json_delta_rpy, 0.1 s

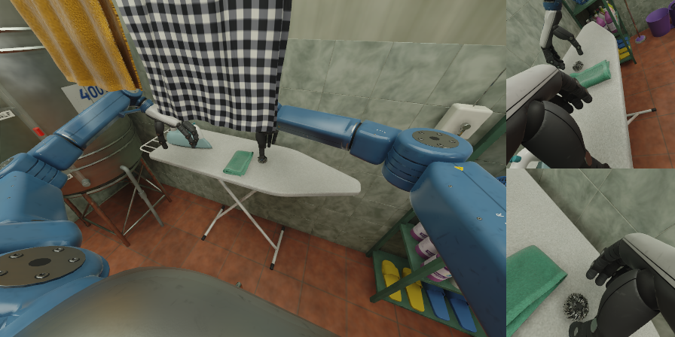R 830 267 951, -1 1 -100, 94 33 0, 80, tips 21 16 177, 30 117 178, 6 117 178, -18 118 173, -39 121 155. L 656 632 1001, 2 -9 -100, -35 93 -9, 122, tips 21 5 176, 30 -138 178, 5 -138 178, -18 -139 173, -39 -138 151. Camera 137 37 1460, 70 28 -66, 37 -93 0

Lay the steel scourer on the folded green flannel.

{"right": {"position": {"x": 0.6, "y": 0.6, "z": -3.5}, "grip": 0.58, "thumb": {"thumb_x": 0.2, "thumb_y": 1.1, "thumb_z": 0.0}, "index": {"index_x": 0.1, "index_y": -1.4, "index_z": 0.0}, "little": {"little_x": -0.1, "little_y": -1.0, "little_z": 0.0}}, "left": {"position": {"x": 0.1, "y": -0.1, "z": 0.0}}}
